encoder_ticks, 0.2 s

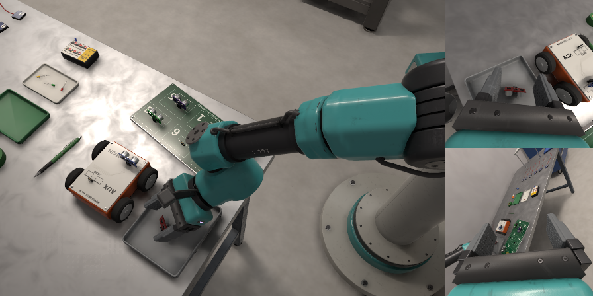R joints 24 15 135 151 50 29, 548 -321 280, 98 6 -20, -7 -83 -56, 94. L joints -7 58 82 59 -36 122, 815 190 61, 81 24 -54, 29 -96 1, 60. Camera 706 459 783, -3 -51 -86, -100 6 0
2318,2213,3586,3762,2622,2375,94,1972,2711,2976,2718,1640,3434,60

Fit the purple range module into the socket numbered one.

2318,2213,3586,3762,2622,2375,94,1955,2673,2991,2723,1666,3416,60
